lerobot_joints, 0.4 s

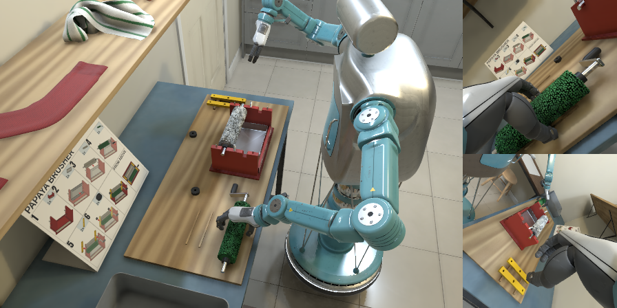R joints 34 60 4 118 96 -93 -50, 425 -327 241, 30 -5 -95, 18 98 0, 35, tips 15 22 125, 21 72 125, 4 72 125. L joints 64 87 -91 121 13 -27 73, 444 370 41, 21 -4 -98, -96 17 -21, 71, tips 15 -4 124, 21 -89 125, 4 -90 125. Torso joints 300. Base. Camera 366 1063 1086, 8 -70 -71, -100 -10 -2
{"right_j1.pos": 33.5, "right_j2.pos": 60.4, "right_j3.pos": 3.8, "right_j4.pos": 117.6, "right_j5.pos": 95.6, "right_j6.pos": -92.6, "right_j7.pos": -49.9, "right_grip.pos": 36, "right_thumb_x.pos": 15.4, "right_thumb_y.pos": 22.0, "right_thumb_z.pos": 124.6, "right_index_x.pos": 21.1, "right_index_y.pos": 71.9, "right_index_z.pos": 125.1, "right_middle_x.pos": 4.2, "right_middle_y.pos": 71.9, "right_middle_z.pos": 124.9, "left_j1.pos": 63.7, "left_j2.pos": 86.9, "left_j3.pos": -91.5, "left_j4.pos": 120.7, "left_j5.pos": 13.1, "left_j6.pos": -27.1, "left_j7.pos": 72.7, "left_grip.pos": 74, "left_thumb_x.pos": 14.9, "left_thumb_y.pos": -3.9, "left_thumb_z.pos": 124.2, "left_index_x.pos": 21.2, "left_index_y.pos": -89.2, "left_index_z.pos": 125.3, "left_middle_x.pos": 3.7, "left_middle_y.pos": -89.6, "left_middle_z.pos": 125.4, "t1.pos": 299.9, "forward.pos": 0.0, "left.pos": 0.0, "turn_left.pos": 0.0}

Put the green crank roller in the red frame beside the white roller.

{"right_j1.pos": 33.5, "right_j2.pos": 60.4, "right_j3.pos": 3.8, "right_j4.pos": 117.6, "right_j5.pos": 95.6, "right_j6.pos": -92.6, "right_j7.pos": -49.9, "right_grip.pos": 37, "right_thumb_x.pos": 15.6, "right_thumb_y.pos": 21.7, "right_thumb_z.pos": 124.6, "right_index_x.pos": 21.1, "right_index_y.pos": 71.6, "right_index_z.pos": 125.9, "right_middle_x.pos": 4.2, "right_middle_y.pos": 72.1, "right_middle_z.pos": 125.0, "left_j1.pos": 63.6, "left_j2.pos": 86.8, "left_j3.pos": -91.5, "left_j4.pos": 120.7, "left_j5.pos": 13.0, "left_j6.pos": -27.1, "left_j7.pos": 72.7, "left_grip.pos": 62, "left_thumb_x.pos": 14.8, "left_thumb_y.pos": -9.9, "left_thumb_z.pos": 124.3, "left_index_x.pos": 21.2, "left_index_y.pos": -84.2, "left_index_z.pos": 125.3, "left_middle_x.pos": 3.7, "left_middle_y.pos": -84.6, "left_middle_z.pos": 125.4, "t1.pos": 299.9, "forward.pos": 0.1, "left.pos": 0.2, "turn_left.pos": 0.0}
